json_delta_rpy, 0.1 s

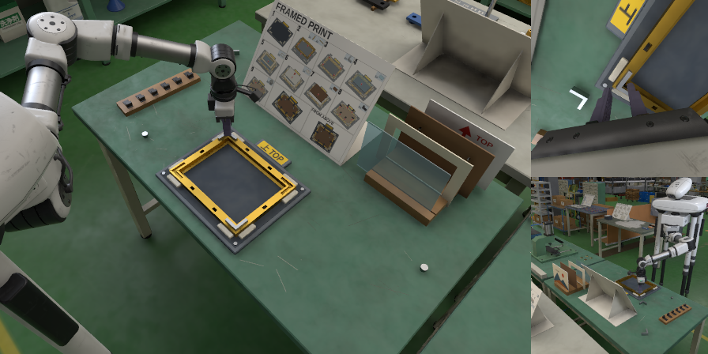R 761 -17 59, 0 0 -100, -85 -53 0, 28. Base. Camera 91 -531 931, 52 30 -80, 51 -86 1

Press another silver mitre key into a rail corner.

{"arm": {"position": {"x": 12.2, "y": 12.4, "z": 1.9}, "rotation": {"roll": 0.1, "pitch": -0.1, "yaw": -1.1}, "grip": 0.33}}
